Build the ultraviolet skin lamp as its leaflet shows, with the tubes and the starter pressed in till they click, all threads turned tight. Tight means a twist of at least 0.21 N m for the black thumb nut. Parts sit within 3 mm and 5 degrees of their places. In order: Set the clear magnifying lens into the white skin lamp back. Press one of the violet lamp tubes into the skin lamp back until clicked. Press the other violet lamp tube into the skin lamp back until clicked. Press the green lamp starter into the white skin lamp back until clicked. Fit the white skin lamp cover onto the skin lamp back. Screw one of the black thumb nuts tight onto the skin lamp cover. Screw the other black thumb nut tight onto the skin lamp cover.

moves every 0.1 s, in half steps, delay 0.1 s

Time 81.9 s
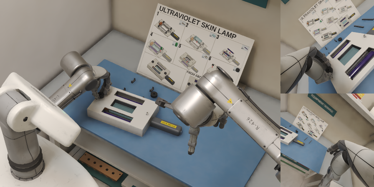C544 R546737456500600500560500580104t509490633i525612635m507613635r489613631e595706380 L469810569499600500431499428019t516468634i525432635m507433635r488453560e396792492

L500500497497620497500t498484495i499507498e480422578
L500498497497618497500t499488497i499505499m500505498
L500498497497600497500t499496499i500501499m500502499
L499498496497572497500t500499500i500499500m500499500
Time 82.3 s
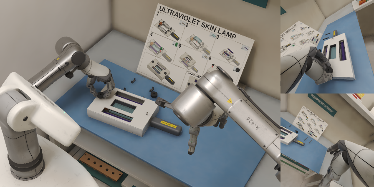C544 R546737456500600500560500580104t509490633i525612635m507613635r489613631e595706380 L469810569499600501400499505019t515468634i525432635m507433635r488453560e389776508

L499498496499516499500t500500499
L499498496500460500500t500500499i500499500m500499500
L496498496500416500500t500500499i500499500m500498500e473556448
L499498496500392500500t500502500i500497500m500497500
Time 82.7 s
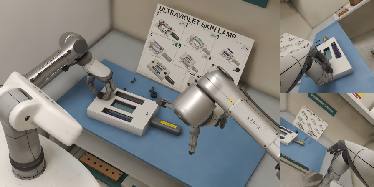C544 R546737456500600500560500580104t509490633i525612635m507613635r489613631e595706380 L469810569500600500402500522023t515471634i525431635m507432635r488453560e390773511

L499498496500380500500t499503501m500497500e504578425
L500498497501376499500t500502500i500498500
L501498499503376500500t500501500m500499499
L501498499503378500500t500498500i500499501m500501500r501504511
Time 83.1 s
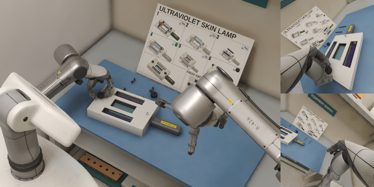C544 R546737456500600500560500580104t509490633i525612635m507613635r489613631e595706380 L468810568500600498417499444029t515473634i525428635m507427635r488453560e390788496

L501496499504378501500t501496501i500503501m500504501
L501496499503380503500m500504501
L501496499503396503500t501496500i500506500m500505500
L500496497503426503500t501495500i500501500m500501500
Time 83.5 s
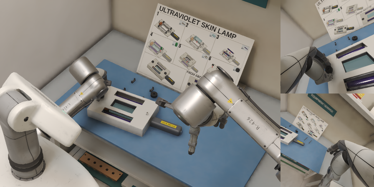C544 R546737456500600500560500580104t509490633i525612635m507613635r489613631e595706380 L468810568501600499488499401024t515470634i525429636m507430636r489457571e409796486

L500496497503482503500t500494498i500504498m500505498
L499498499501538501500t501489497i499507498m500508497r500500497
L494498500501582501500t501485495i499510497m499511495
L497496500500608500500t501485495i499508498r500500497
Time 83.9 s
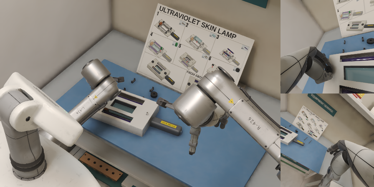C544 R546737456500600500560500580104t509490633i525612635m507613635r489613631e595706380 L469810568501600500512500401020t516467634i526431635m507429636r489457571e415796485

L497496500500620500500t501485495i498508497m499510496r500500497
L497496500500622497500t501485496i498508498r500500497
L497496500500622497500t501485496r500500497
L499496501499620496500t501484495i499507498r500499497
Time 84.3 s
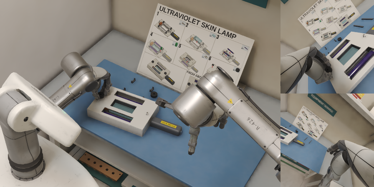C544 R546737456500600500560500580104t509490633i525612635m507613635r489613631e595706380 L469810568498600500431499427019t516467634i525433635m506431635r489457566e395791493

L499496501499620496500t501484495r500499497
L499494501499618496500t501488497i499505499m501507498r500500498e515420576
L500494500499602496500t500496499i500501500m500502499r500501501
L501494499497572497500t500501500i500499500m499500500r500501502
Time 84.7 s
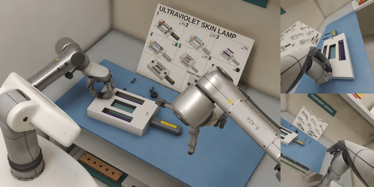C544 R546737456500600500560500580104t509490633i525612635m507613635r489613631e595706380 L469810568499600501400499505019t516467634i525433635m506431635r489456562e388776508

L501494499499516499500m499499500
L499496499500460500500i500499500
L497498497500416500500t500499500i500499500m500498500
L499498496500392500500t500502500i500497500m500497500e477568435
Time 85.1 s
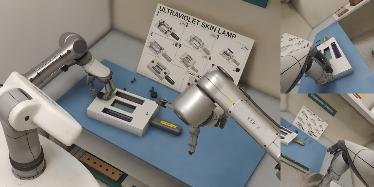C544 R546737456500600500560500580104t509490633i525612635m507613635r489613631e595706380 L469810569500600500402500522023t515470634i526431635m505430636r489457564e389772511

L500498497500380500500t499504500i499495500m500496500
L501498499501378499500e535578428
L503498497503378500500i500497500m501498500r500500503
L501500496501378501500t501497500i501502500m501502500r500499507
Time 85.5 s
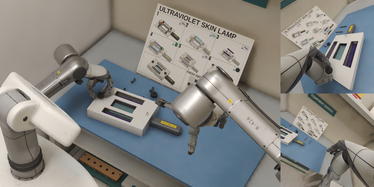C544 R546737456500600500560500580104t509490633i525612635m507613635r489613631e595706380 L468810568500600499417500444030t515473634i525427635m505426636r489457564e388787497

L503498497503378503500t501494500i501505500m501505500
L503498497503380503500m501505500
L503496497503398503500t501496500i500505500m500506500r500500501
L500496497501426504500t500499499i499502499m500502499
